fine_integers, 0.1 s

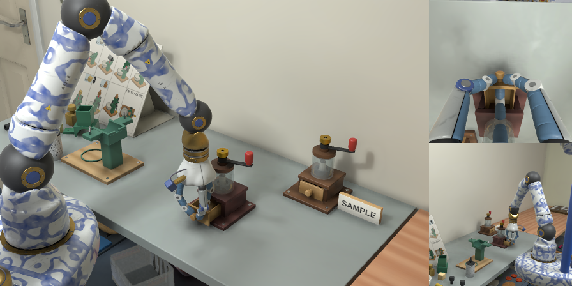R 297 -283 899, -2 -1 -100, 74 67 -2, 13, tips 0 -15 146, 12 6 146, -13 7 146. Base. Camera -769 -728 1708, 82 31 -47, 35 -94 0
29703,-28347,89936,-12763,-28564,215,1308,0,-1518,14638,1202,613,14621,-1334,673,14624,0,0,0

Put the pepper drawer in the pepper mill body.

29633,-28282,91614,-12816,-28539,217,1713,0,-1819,14538,1349,717,14523,-1534,773,14524,-10,1,-2
